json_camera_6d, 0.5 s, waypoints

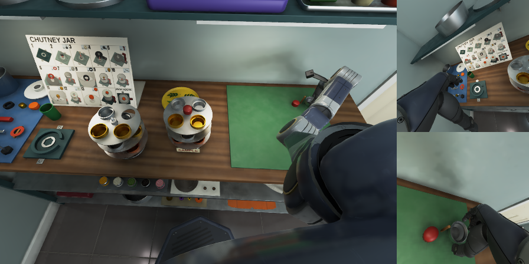R 538 -153 825, 0 54 84, 51 -72 47, 40, tips 15 8 124, 15 84 125, 6 43 74, -10 40 66, -21 39 60. L -511 -32 332, 0 54 84, 38 78 -50, 96, tips 15 12 123, 21 -106 124, 4 -106 125, -13 -107 122, -28 -104 102. Base. Head -22 57. Camera 656, 0 -54 -84
{"right": {"position": [0.538, -0.153, 0.825], "rotation": [-0.859, -0.429, 0.278, 0.511, -0.720, 0.469], "gripper": 0.040, "thumb": [0.015, 0.008, 0.124], "index": [0.015, 0.084, 0.125], "middle": [0.006, 0.043, 0.074], "ring": [-0.010, 0.040, 0.066], "little": [-0.021, 0.039, 0.060]}, "left": {"position": [-0.511, -0.032, 0.332], "rotation": [0.924, -0.322, 0.207, 0.383, 0.775, -0.503], "gripper": 0.096, "thumb": [0.015, 0.012, 0.123], "index": [0.021, -0.106, 0.124], "middle": [0.004, -0.106, 0.125], "ring": [-0.013, -0.107, 0.122], "little": [-0.028, -0.104, 0.102]}, "base": [0.000, 0.000, 0.000], "head": [-0.392, 0.996]}

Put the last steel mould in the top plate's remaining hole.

{"right": {"position": [0.538, -0.150, 0.831], "rotation": [-0.859, -0.430, 0.278, 0.512, -0.721, 0.467], "gripper": 0.019, "thumb": [0.015, 0.014, 0.124], "index": [0.015, 0.076, 0.126], "middle": [0.006, 0.043, 0.074], "ring": [-0.010, 0.040, 0.065], "little": [-0.021, 0.039, 0.060]}, "left": {"position": [-0.511, -0.033, 0.332], "rotation": [0.924, -0.322, 0.206, 0.383, 0.775, -0.503], "gripper": 0.096, "thumb": [0.015, 0.012, 0.123], "index": [0.021, -0.106, 0.124], "middle": [0.004, -0.106, 0.125], "ring": [-0.013, -0.107, 0.122], "little": [-0.028, -0.104, 0.102]}, "base": [0.000, 0.000, 0.000], "head": [-0.392, 0.996]}
